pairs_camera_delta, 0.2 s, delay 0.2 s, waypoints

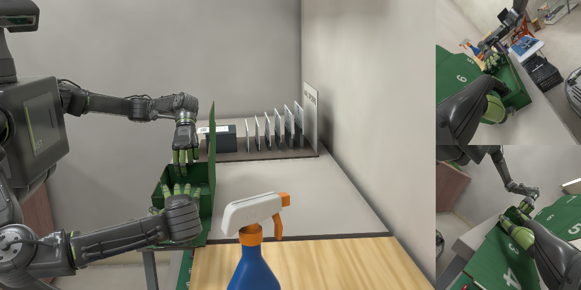R -97 200 946, 1 68 74, -16 -73 67, 50, tips 69 88 86, 34 149 89, 5 156 99, -23 148 93, -49 124 82. L -105 81 1169, 7 99 15, 3 -15 99, 11, tips 15 -33 124, 23 -59 124, 6 -59 123, -10 -42 59, -21 -41 53. Base. Camera 1272, -7 -95 -29

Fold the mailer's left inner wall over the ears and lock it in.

R: position x=+0 y=+9 z=+3 rotation rx=-1.1 ry=-0.3 rz=+2.2 grip=-1 thumb thumb_x=+0 thumb_y=-1 thumb_z=+0 index index_x=+0 index_y=+2 index_z=-4 middle middle_x=+0 middle_y=+1 middle_z=-1 ring ring_x=+0 ring_y=-1 ring_z=+0 little little_x=-3 little_y=-4 little_z=+2 | L: position x=+1 y=+1 z=+2 rotation rx=-2.8 ry=+0.1 rz=+0.2 grip=-11 thumb thumb_x=+3 thumb_y=-21 thumb_z=-8 index index_x=-2 index_y=+10 index_z=-3 middle middle_x=+0 middle_y=+14 middle_z=-6 ring ring_x=+0 ring_y=+0 ring_z=-1 little little_x=+0 little_y=+0 little_z=+0 | base forward=+0 left=+0 turn_left=+0.0
